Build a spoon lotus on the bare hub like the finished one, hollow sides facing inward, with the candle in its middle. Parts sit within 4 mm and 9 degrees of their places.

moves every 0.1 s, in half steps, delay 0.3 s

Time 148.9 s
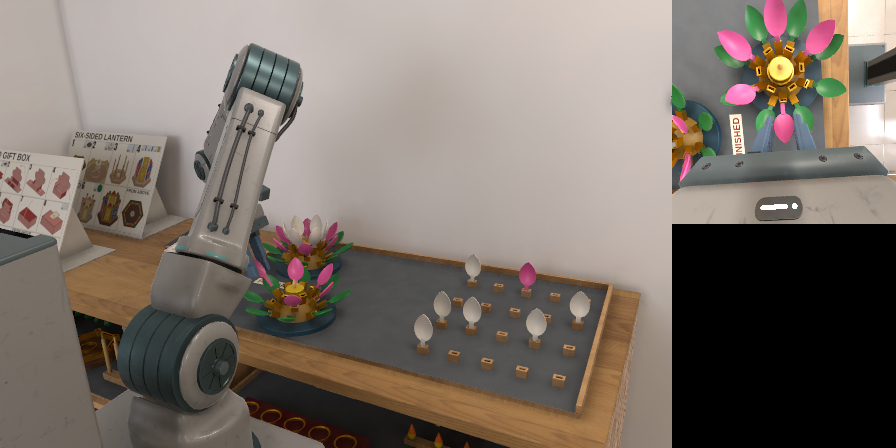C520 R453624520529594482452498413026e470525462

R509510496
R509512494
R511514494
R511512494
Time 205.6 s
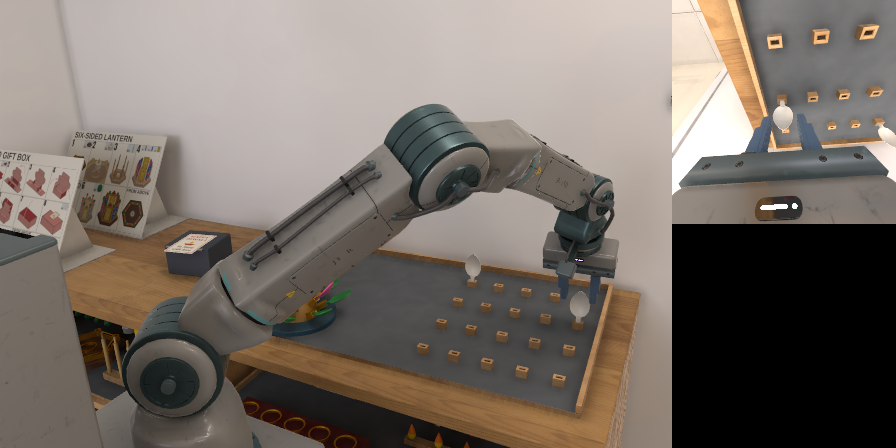C520 R598628484518593534413499549036e523542413

hold
hold
R500502502498500500500
R501506504496500503500
R502514508495500503500
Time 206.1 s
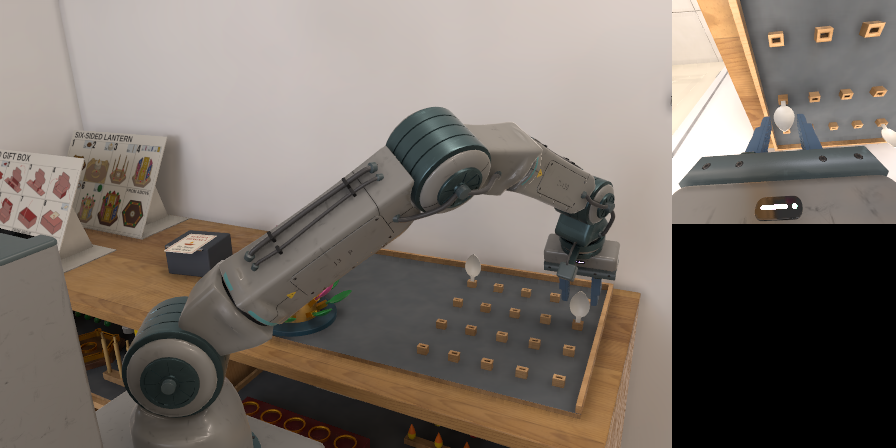C520 R598629485518592534413499549036e523543413

R504520509495500503500
R506524509
R506524509498500500500
R503518505498500500500
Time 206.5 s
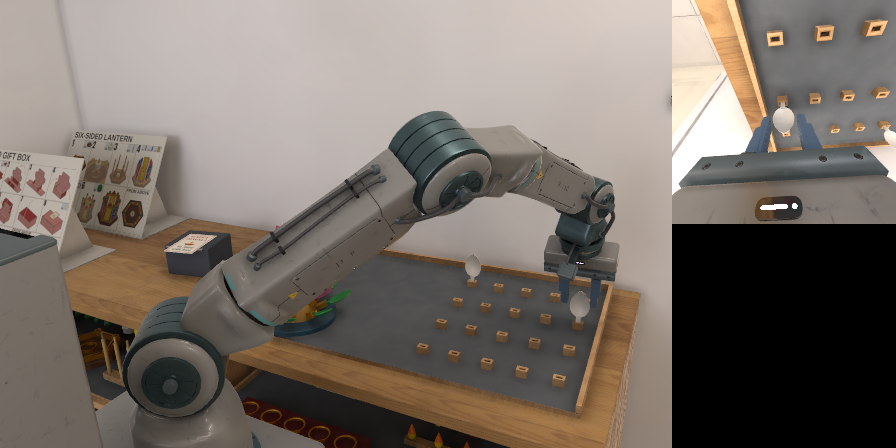C520 R599630486517593531413499549036e524545415

R501508504
R500504500
hold
hold
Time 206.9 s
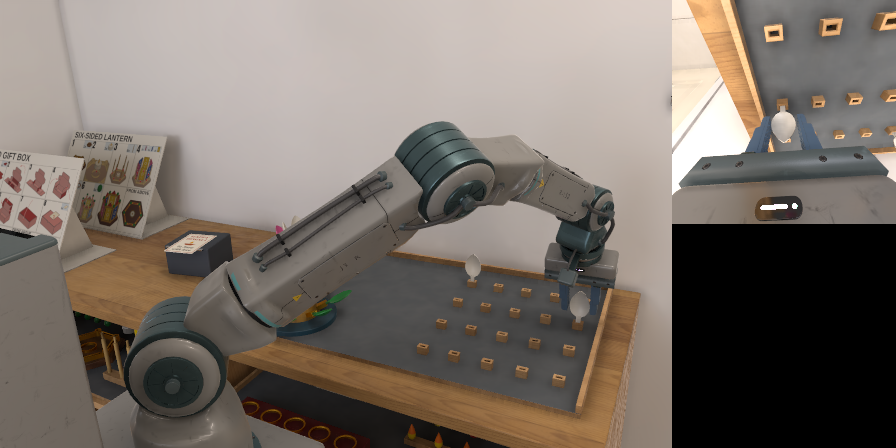C520 R600635488516594529413499549036e526548418

R500500500500500500496
hold
hold
R500498500500500500496
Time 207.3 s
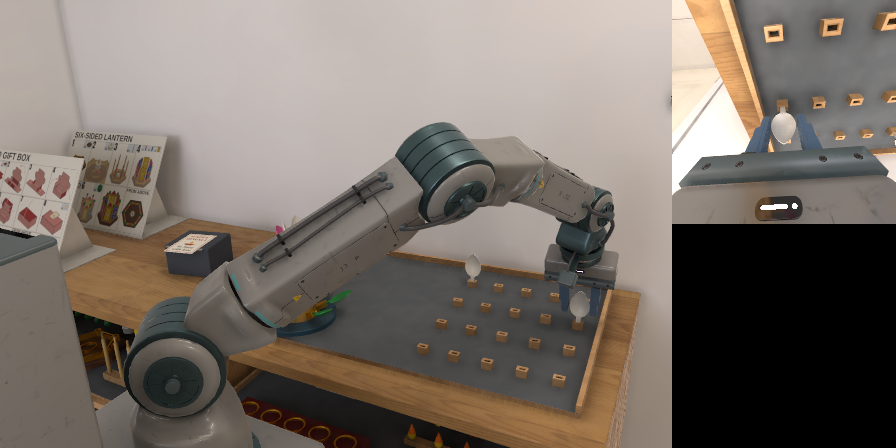C520 R600635488516594529413499549036e526548419

hold
hold
R500500500500500500496
hold
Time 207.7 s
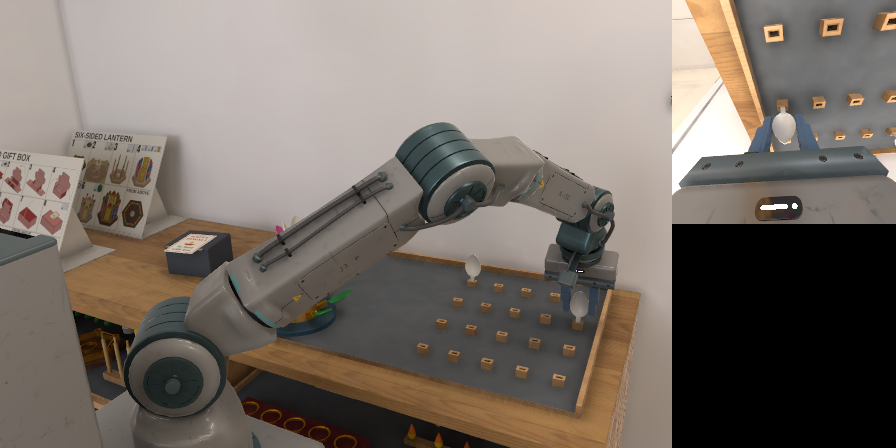C520 R600635488516594529413499549032e526549419

R500500500500500500496
hold
R500500500500500500496
hold
hold
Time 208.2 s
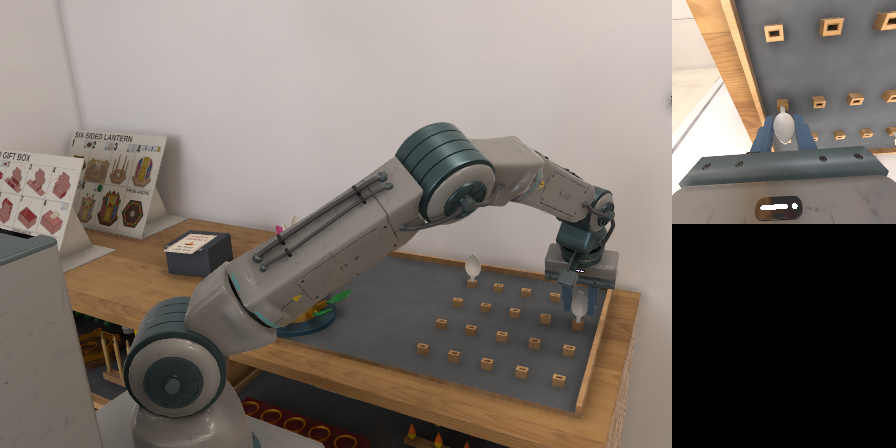C520 R600635488516594529413499549027e526549419

R498482500500500500496
R498460500
R500446500
R500446500
R492464502500498500500
R482482504500496500500
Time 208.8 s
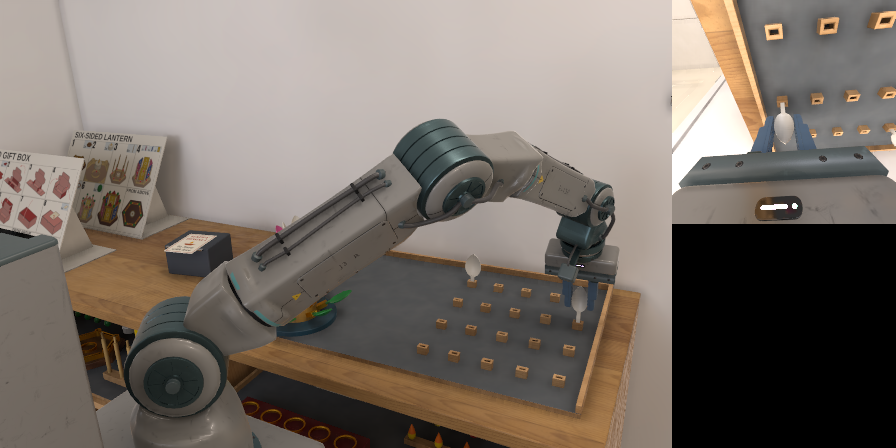C520 R600633488516594529413499549026e525547419

R459488511498490502500
R432484518496484503500
R403474526494480501500
R384472530493476504500
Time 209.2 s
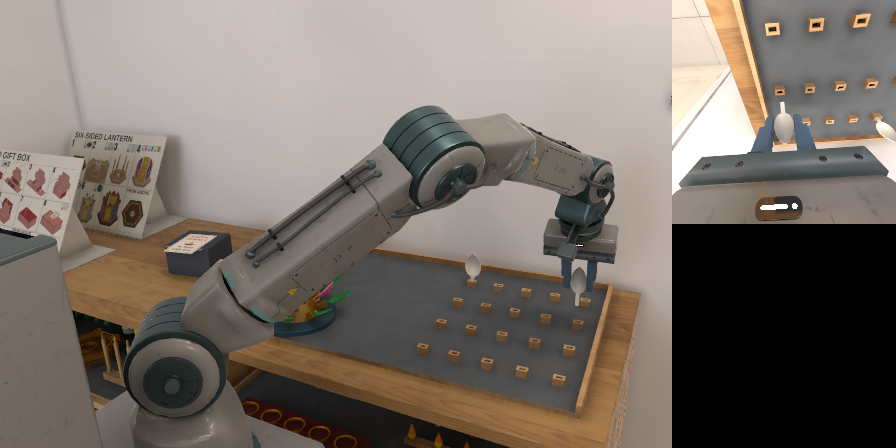C520 R598623488515594530412499548026e522543418

R376472532493472504500e454448495
R376474532493472504500e454454497
R376474532493472504500e451456502
R376474532492472502500e452460506
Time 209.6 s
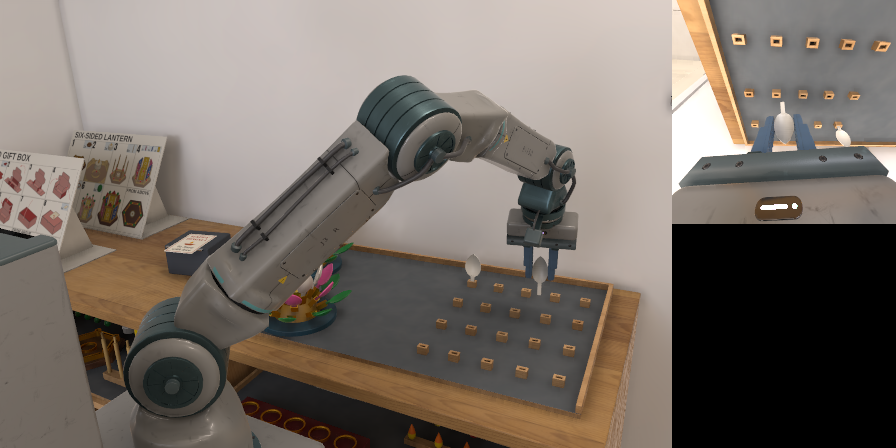C520 R579619493510596528406499535026e515533418

R376476532492472502500
R376478532494472501500
R376478532494474501500
R378480532492474502500
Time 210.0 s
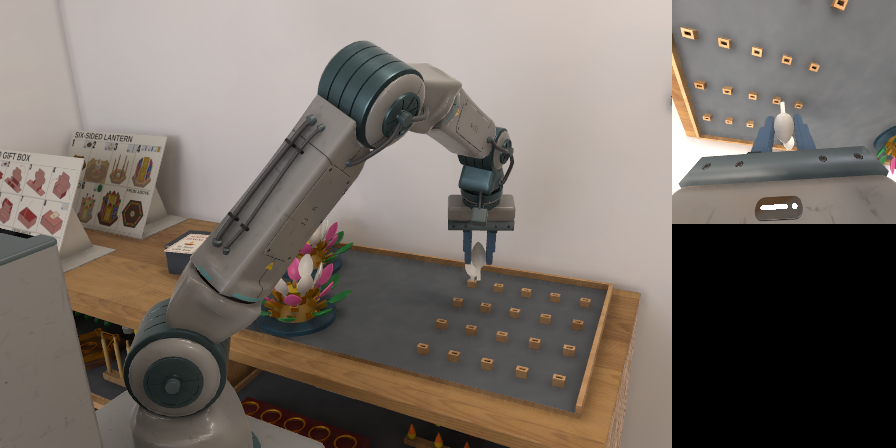C520 R556614499504597525402499518026e504523418

R378480532492472502500
R378482532494472501500
R377484530494474499500
R378484532494474499500e470490523
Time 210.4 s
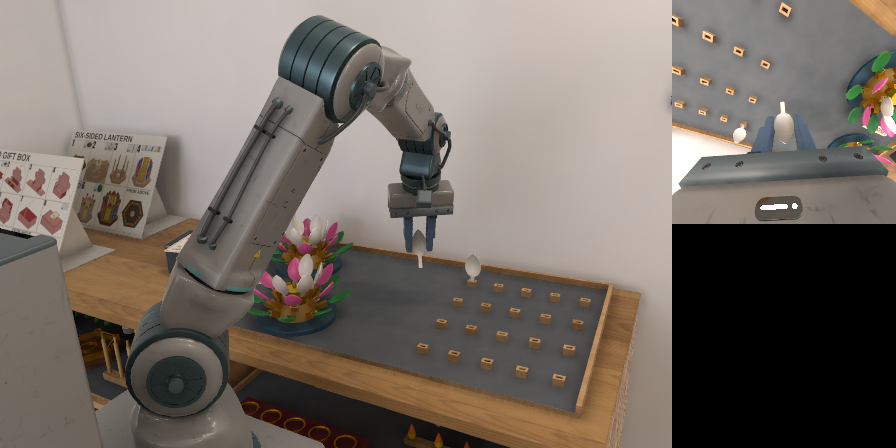C520 R527608506498598519400499496026e494516421

R378488532492472500500e475496526
R380494531494472499500e476498532
R378510532493472497500e482504541
R382530531493474497500
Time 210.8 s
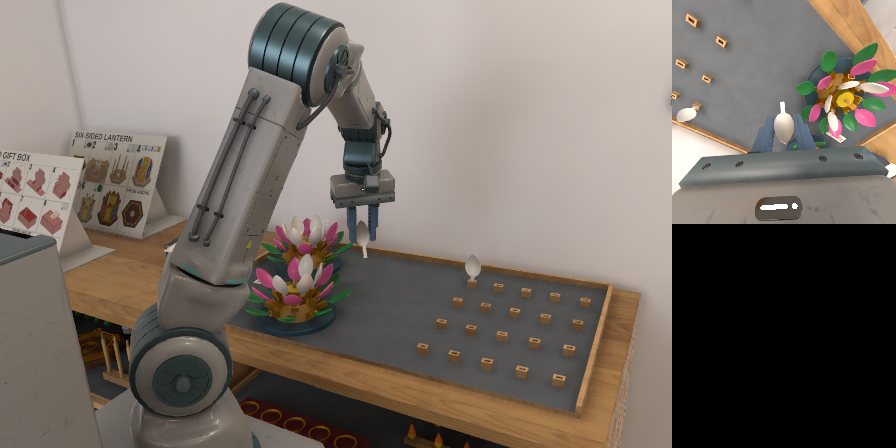C520 R501605513496599514403499476026e485513425

R399552525496478499500
R419560521496482499500
R450548513498488498500
R475532505500494500500
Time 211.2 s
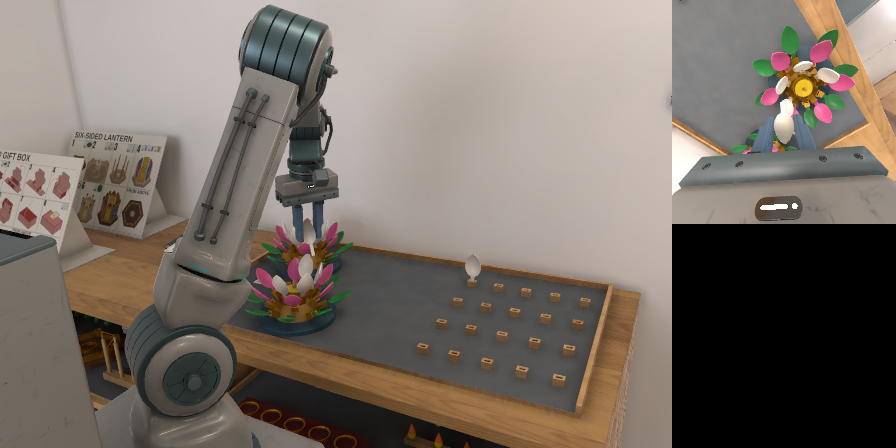C520 R475607520495600508410499457026e481514434

R491518498
R502510498
R502506500
hold
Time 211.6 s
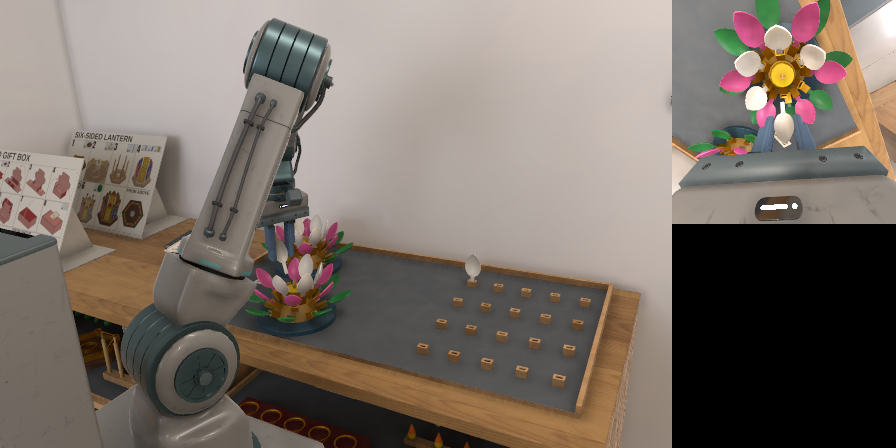C520 R463617523495600505414499448026e481517443

R502500498
R502500498
hold
R500500500
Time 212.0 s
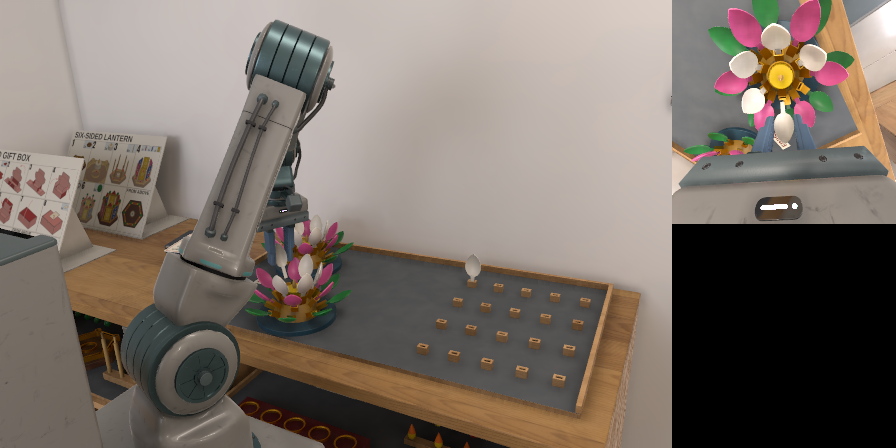C520 R463619522495600506414499448026e482518443

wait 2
R500506498498500500500
R500512498496502503500
R502514498496502503500
R503512495
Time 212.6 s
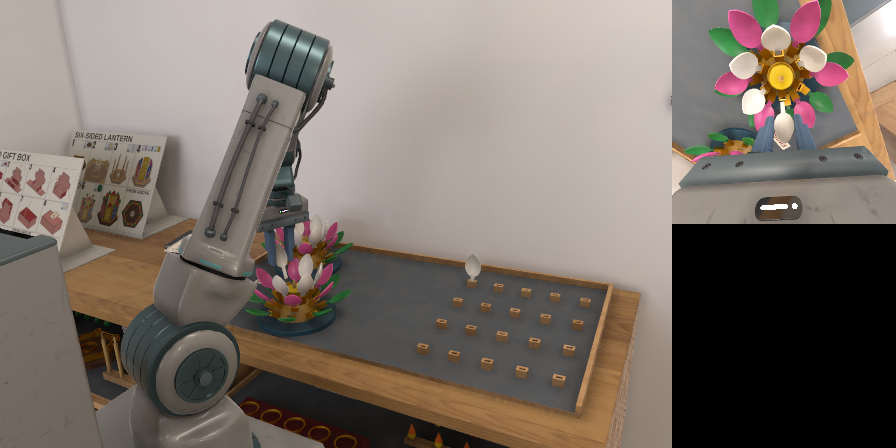C520 R463619522495600506414499448026e482518443

R503514493
R503516493
R503516495
R502512498
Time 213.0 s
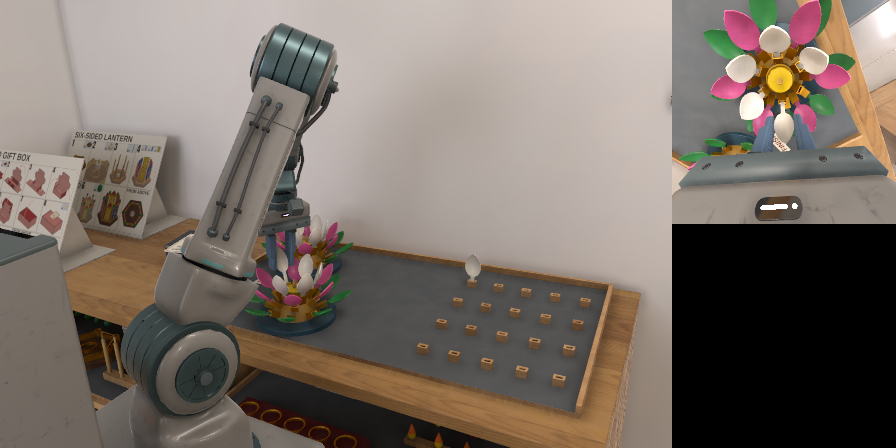C520 R463621521494600504414496449026e483519444

R502506498
hold
hold
R500500500500500500510
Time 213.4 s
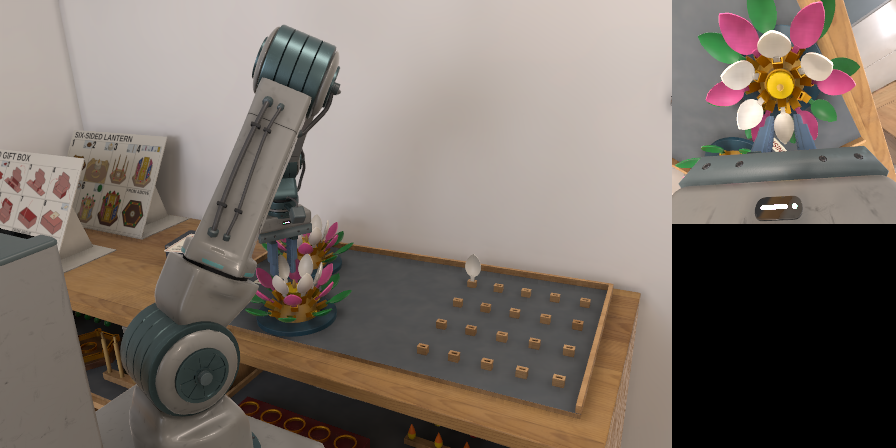C520 R464624520494600504414496449026e483519445

hold
hold
hold
hold
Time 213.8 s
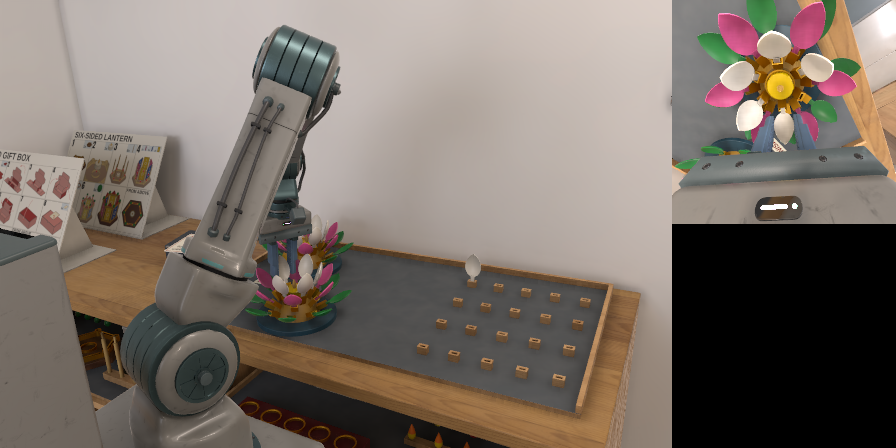C520 R464625520494600504414496449026e484519445

hold
R502482498
R504460497
R504438497
R504432497
R510452500500502500500
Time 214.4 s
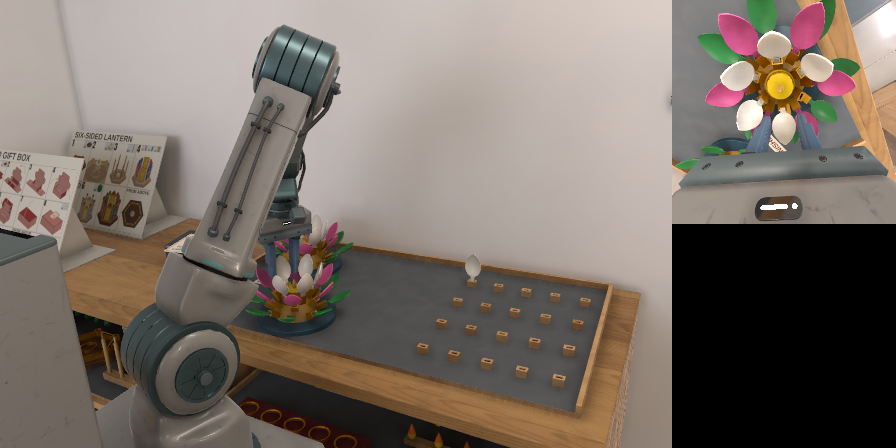C520 R464623520494600504414496449036e483519444

R519482502500506500500e506498491
R546498507504516501500e518504490
R576502511507524503500
R607504512511532504500
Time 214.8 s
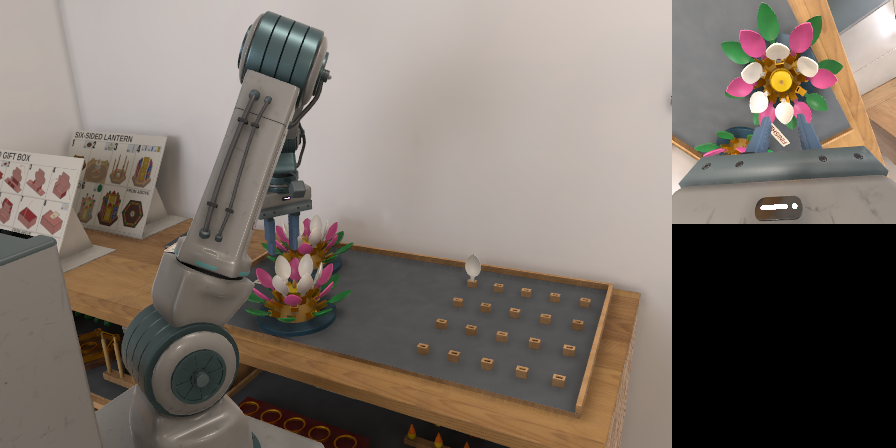C520 R465611520494600504414497450036e480515438

R626508517513540503500
R634510517515544503500
R637512518515544501500
R639516518514542499500
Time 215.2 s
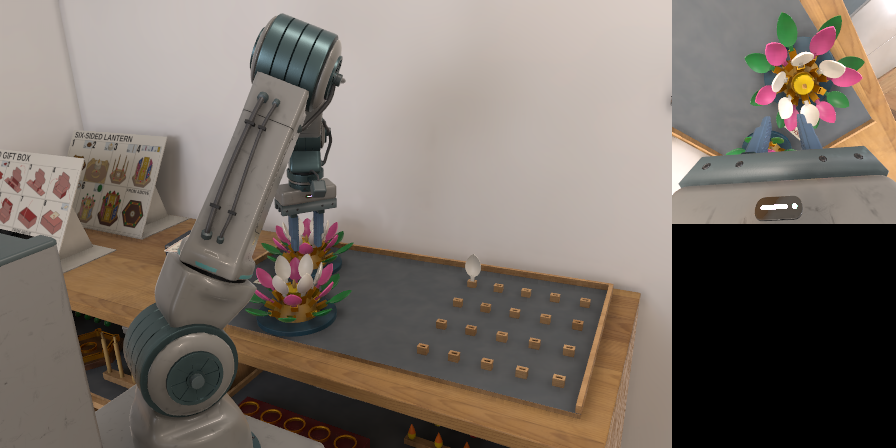C520 R480611522493599509407497464036e485516436

R641518518514542499500
R641522518514544499500
R639526518514544497500
R638530516513544495500e542540516
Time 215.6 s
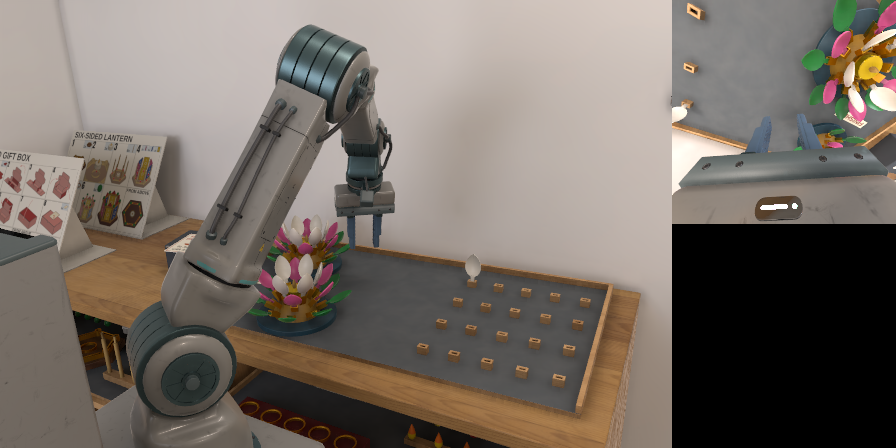C520 R509614526497598521400498495036e493520435

R634530515513542493500e543544518
R620532516513538493500e536544523
R597532514509530494500
R562526512505518497500
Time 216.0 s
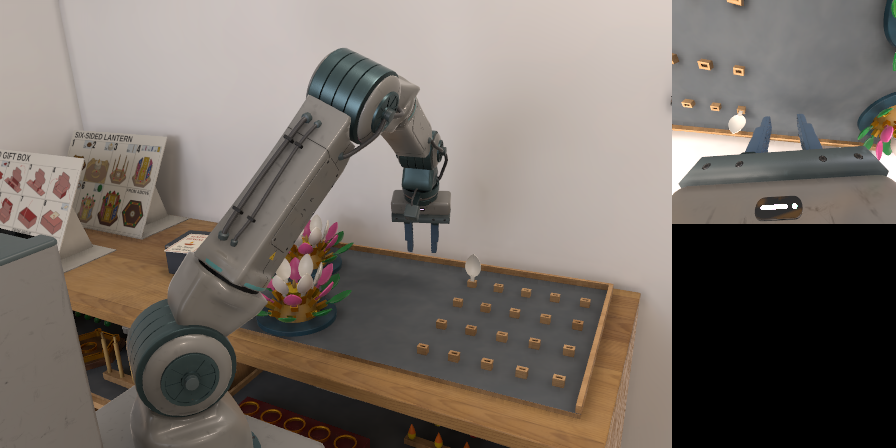C520 R535619529505596529403498523036e503528437

R533520510504510497500
R511512506
R503508505
hold
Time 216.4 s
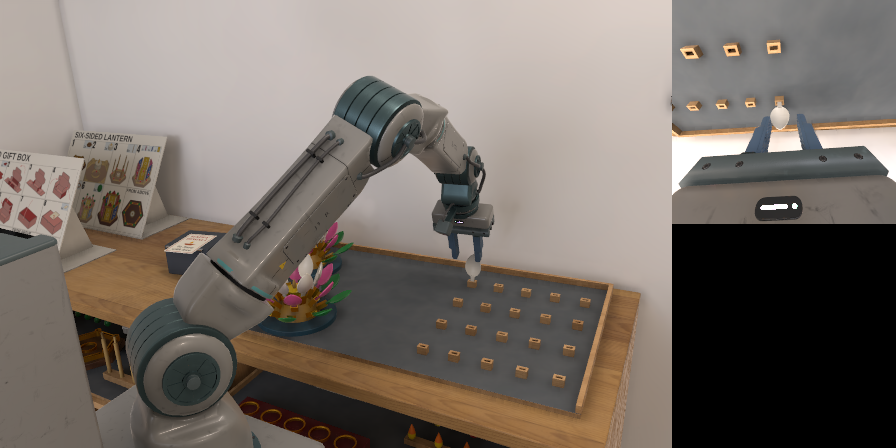C520 R560626532517593533412499547036e509537442

hold
R498500500
hold
hold
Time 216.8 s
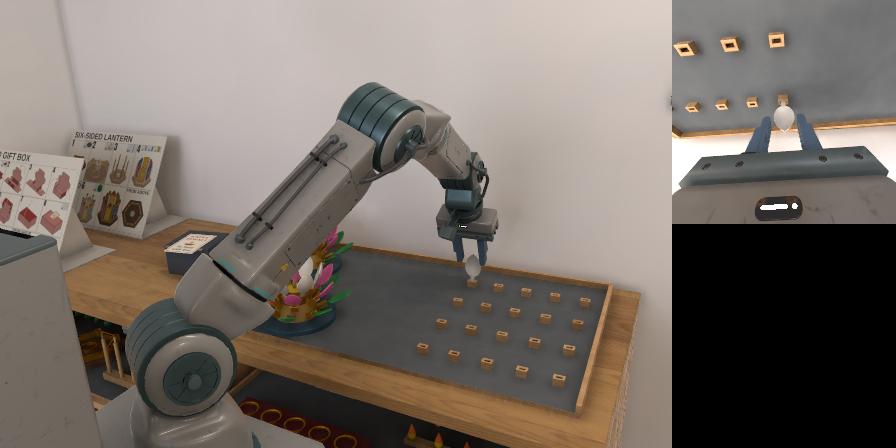C520 R561628533518592533413499549036e510538443

R500500500
hold
R500504502498500500500
R503506504496500503500
R504514507495500503500
R504520507495500503500
R504522509495500503500
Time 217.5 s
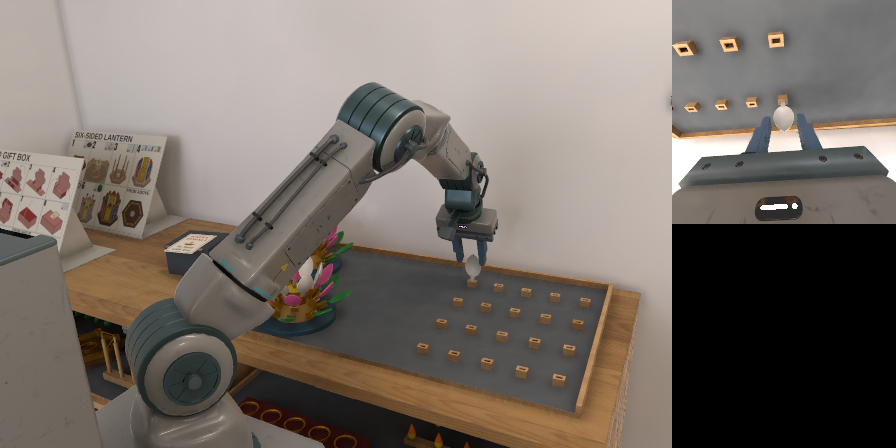C520 R561629533518593533413499549036e510539444

R506522507
R505516505
R503510504
R500504502
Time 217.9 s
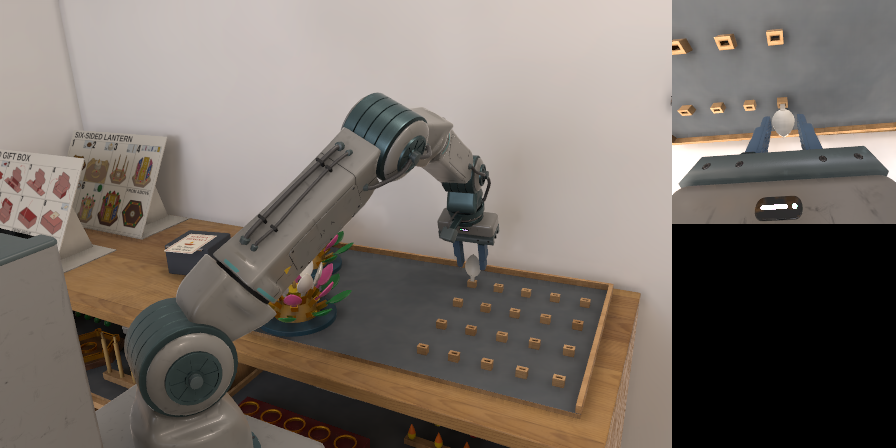C520 R562632535516594530413499549036e511543447

hold
R500500500500500500496
hold
R500500500500500500496
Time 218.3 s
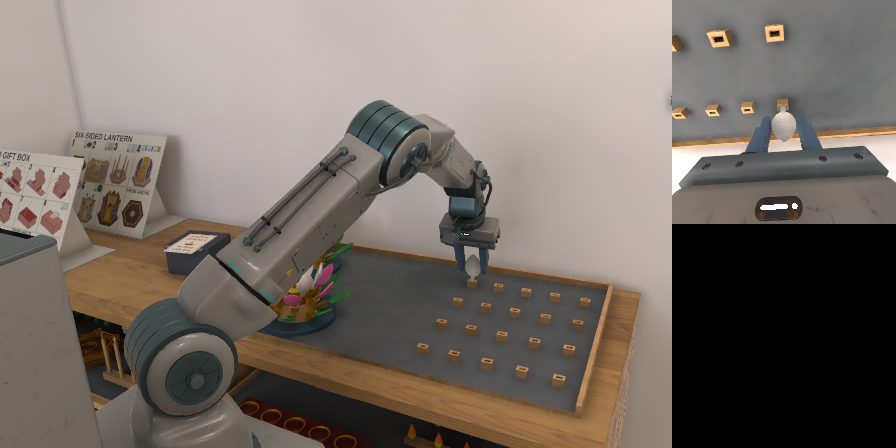C520 R563635535515594529413499549036e512545448

hold
hold
R500500500500500500496
hold
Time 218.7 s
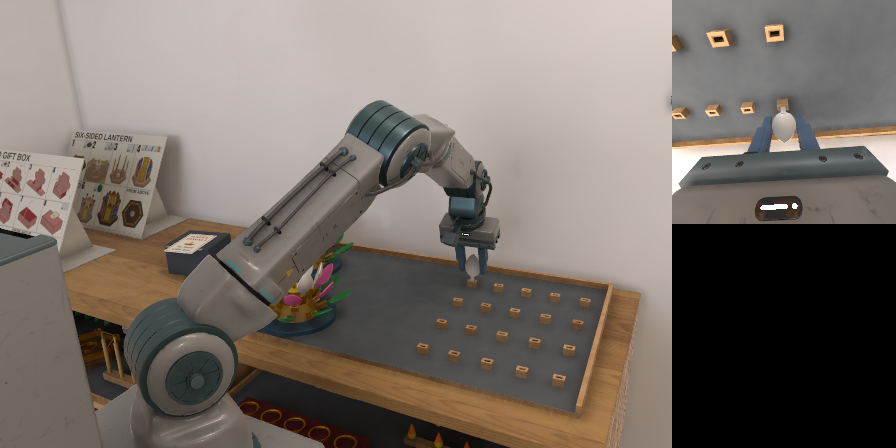C520 R563635535515594529413499549032e512545448

R500500500500500500496
hold
R500496500500500500496
R500480500
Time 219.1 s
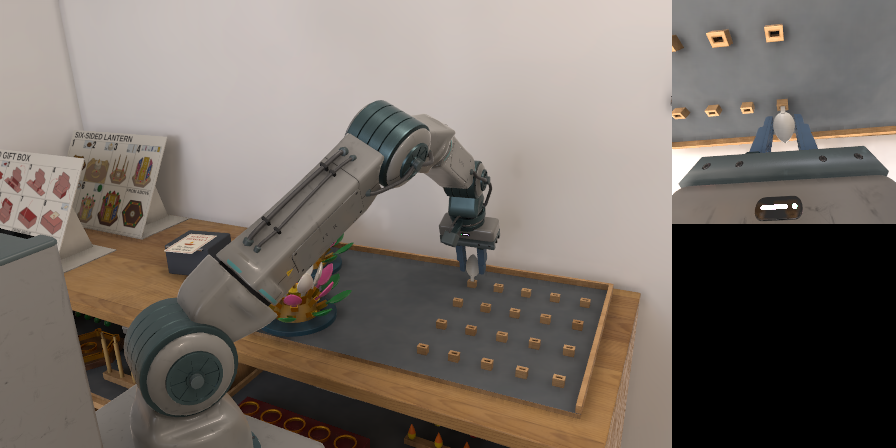C520 R563635536515594529413499549028e512545448

R500462498
R500448498500500500496
R498446500
R494462499498496500500
R481482496498490500500
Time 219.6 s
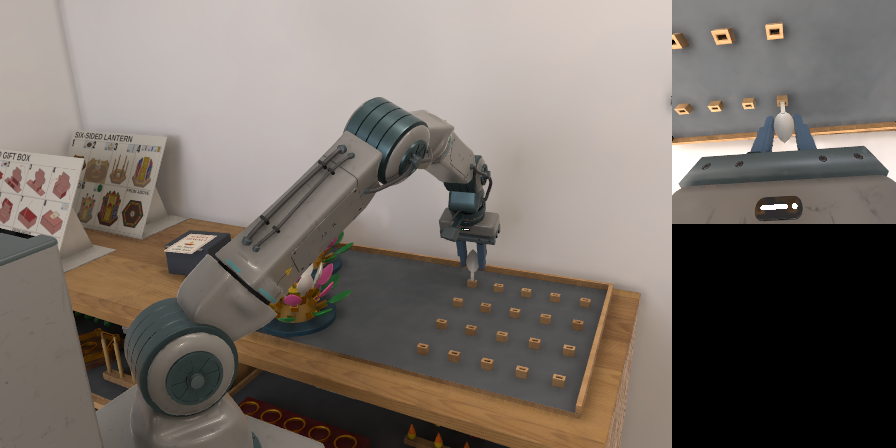C520 R563631535515594529413499549027e511543447

R455486491496474501500
R423476483494458501500
R391466478492442502500
R373464471492432502500
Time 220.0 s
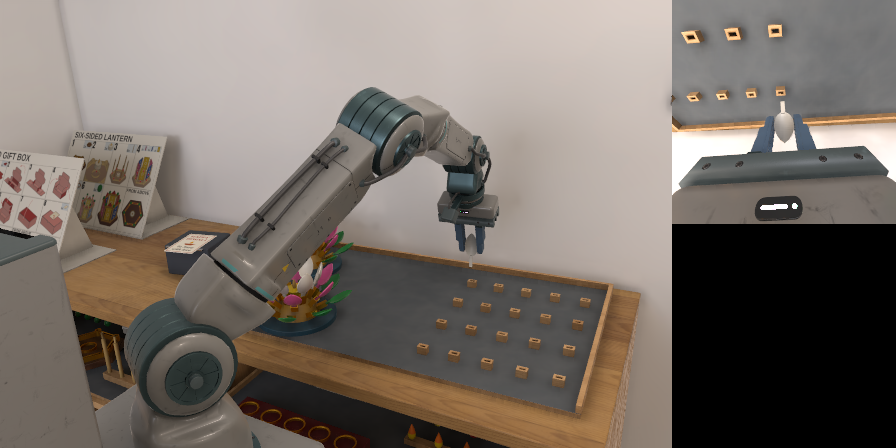C520 R562623535515595529412499547026e509540446

R365464469490426502500e482460455
R362464467490422502500e482466461
R362466467490422500500e477470470
R362470467489422498500e473470479
